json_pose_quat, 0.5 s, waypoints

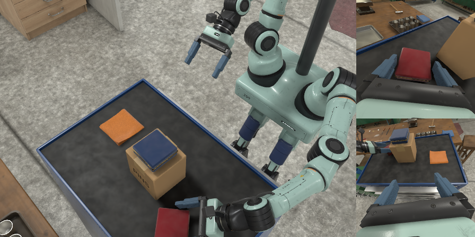R 324 -158 188, 81 13 -58, 16 -99 0, 94. L 691 119 46, 56 -66 -50, -76 -65 0, 94. Camera 917 350 956, -41 -43 -80, -72 69 0
{"right": {"position": [0.324, -0.158, 0.188], "rotation": [0.038, -0.885, -0.072, -0.459], "gripper": 0.094}, "left": {"position": [0.691, 0.119, 0.046], "rotation": [0.208, 0.788, -0.363, 0.452], "gripper": 0.094}}

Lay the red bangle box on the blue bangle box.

{"left": {"position": [0.692, 0.119, 0.043], "rotation": [0.208, 0.788, -0.362, 0.452], "gripper": 0.071}}
